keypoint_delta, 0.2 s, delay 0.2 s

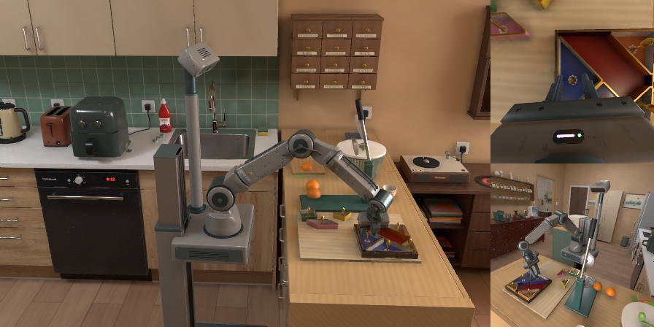R 486 1046 1686, -1 89 46, 100 -1 3, 36. Base. Camera 1108, 0 40 92, 100 1 0

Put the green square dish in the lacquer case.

R479457514508501502508502493 B500500500
